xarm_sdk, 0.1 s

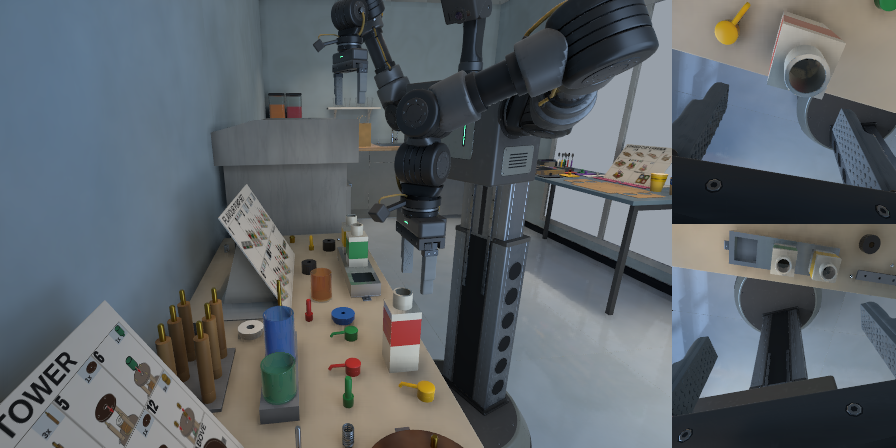R 367 -126 524, 0 0 -100, 0 -100 0, 110. L 476 305 198, -1 0 -100, -30 -95 0, 81. Base. Camera 897 773 486, -45 -84 -29, -88 48 -1
right.set_servo_cartesian([367.2, -125.6, 524.1, -179.9, 0.1, 0.0])
right.set_gripper_position(850)
left.set_servo_cartesian([476.2, 304.7, 197.5, -180.0, 0.3, -17.6])
left.set_gripper_position(623)
base.move(0.0, 0.0, 0.0)

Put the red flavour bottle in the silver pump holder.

right.set_servo_cartesian([366.6, -123.9, 524.8, -180.0, 0.0, 0.0])
left.set_servo_cartesian([474.9, 306.6, 197.3, -180.0, 0.2, -17.6])
base.move(0.0, 0.0, -2.0)
